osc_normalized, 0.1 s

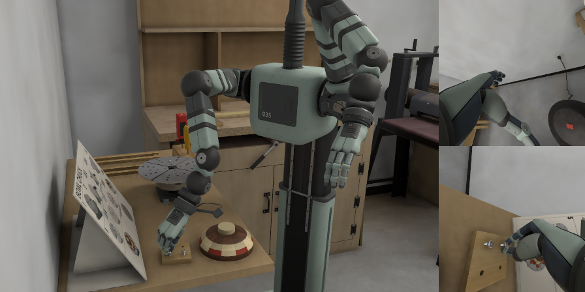R 560 -44 33, 4 -26 -96, 98 18 -1, 0, tips 12 30 104, 13 49 106, 6 36 59, -8 34 52. L 416 353 318, -1 0 -100, -98 -18 0, 81, tips 13 31 88, 18 -110 90, 4 -111 90, -11 -111 88. Base. Camera 1191 690 654, -71 -63 -32, -66 75 1

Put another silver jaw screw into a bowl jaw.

[0.000, 0.000, 0.025, 0.000, 0.000, 0.000, 0.99, 0.000, 0.000, 0.000, 0.000, 0.000, 0.000, 0.000, 0.000, 0.000, 0.000, 0.000, 0.000, 0.000, 0.000, 0.000, 0.000, 0.000, 0.000, -1.00, 0.000, 0.000, 0.000, 0.000, 0.000, 0.000, 0.000, 0.000, 0.000, 0.000, 0.000, 0.000, 0.000, 0.000, 0.000]
